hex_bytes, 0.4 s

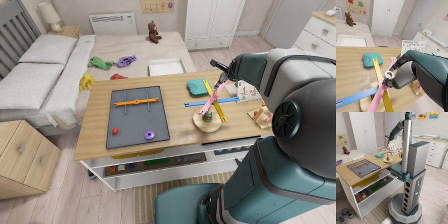R 235 451 550, -27 94 21, 59 -2 81, 14, tips 16 25 125, 15 65 126, 7 44 68. Base. Head -5 50. Camera 1525, 0 77 64, 100 0 0

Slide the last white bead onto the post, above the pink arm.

7DC7FE866800800800FF9800800800800800800800800800800800800800800
